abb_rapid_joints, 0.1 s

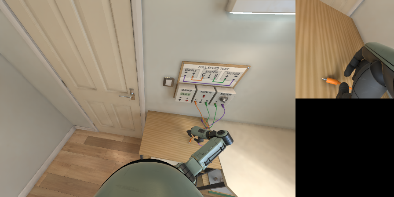R joints 57 24 79 39 -102 -91, 471 -369 43, 7 -5 -100, 75 66 2, 7, tips 22 38 129, 24 75 131, 8 53 89, -14 48 79. Torso joints 671. Base. Camera 112 1 854, 71 1 -70, 2 -100 0
MoveAbsJ [56.8,24.1,79.1,39.2,-101.6,-91.0], vmax, fine, tool0;
g_MoveTo 7.1;
Set_thumb [22.2,37.7,128.8];
Set_index [23.6,75.1,130.7];
Set_middle [8.3,52.8,89.2];
Set_ring [-13.5,48.4,79.5];
Set_torso [671.1];
Set_base [0.0,0.0,0.0];

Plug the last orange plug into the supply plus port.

MoveAbsJ [56.7,23.0,79.6,39.8,-101.7,-97.4], vmax, fine, tool0;
g_MoveTo 9.6;
Set_thumb [22.2,35.7,128.9];
Set_index [23.2,76.9,130.2];
Set_middle [8.2,52.9,89.2];
Set_ring [-13.5,48.3,79.1];
